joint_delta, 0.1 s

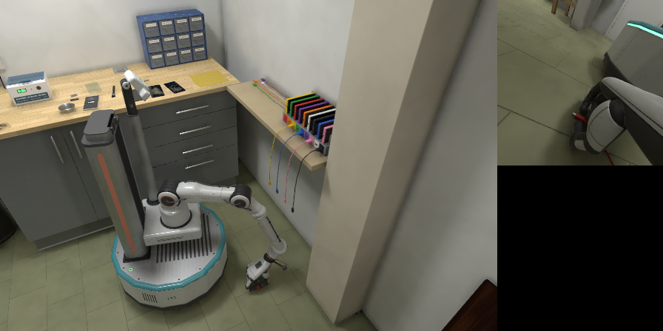R joints 16 83 74 -48 71 157, 462 -241 -1, -2 -15 -99, -97 -22 6, 12, tips 24 43 155, 24 91 157, 9 62 105, -14 57 94, -30 56 84. Torso joints 13. Base. Camera 238 -1279 1728, 13 78 -61, 98 -18 -1

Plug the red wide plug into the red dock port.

R500500499499501500496t500501500i501495500m500500500r500500500l500500500 B500500500
